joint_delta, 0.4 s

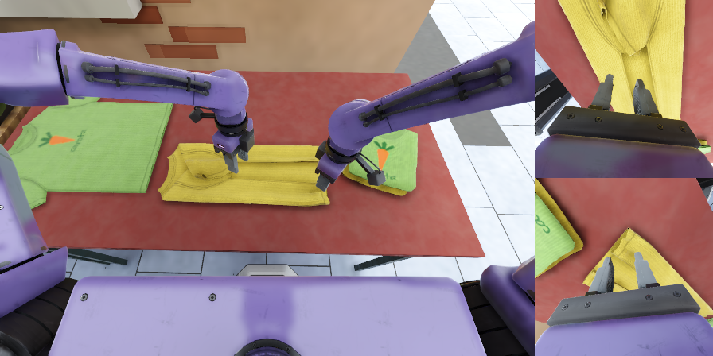R joints 156 9 21 129 -21 -40 2, 379 -154 87, 0 0 -100, -78 63 0, 38. L joints 123 25 54 109 -37 -79 -32, 426 78 97, -10 1 -99, 87 -49 -10, 37. Torso joints 692. Base. Head 0 62. Camera 114 0 589, 47 0 -88, 0 -100 0

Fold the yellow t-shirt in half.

R511455487514555541598500 L411382567316495449349500 B500500500 E499500
